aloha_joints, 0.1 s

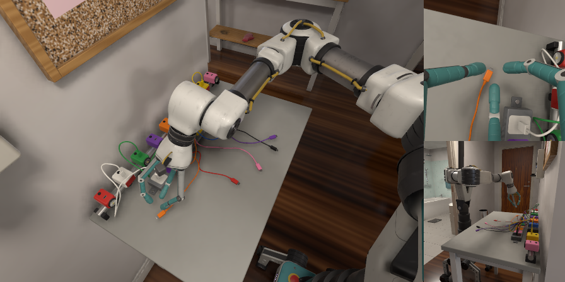R joints 91 40 -89 126 77 -63 109, 543 53 107, 19 46 -87, 94 -35 1, 26, tips 0 -20 199, 17 10 199, -17 10 200. Torso joints 281. Base. Camera 277 201 681, 32 -53 -79, -88 -47 -4
[1.593, 0.699, -1.546, 2.199, 1.337, -1.094, 1.894, 0.15, 0.000, -0.020, 0.199, 0.017, 0.010, 0.199, -0.017, 0.010, 0.200, 0.281, 0.000, 0.000, 0.000]

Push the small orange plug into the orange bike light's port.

[1.598, 0.686, -1.550, 2.188, 1.343, -1.108, 1.894, 0.15, 0.000, -0.020, 0.199, 0.017, 0.010, 0.199, -0.016, 0.009, 0.199, 0.281, 0.000, 0.000, 0.000]
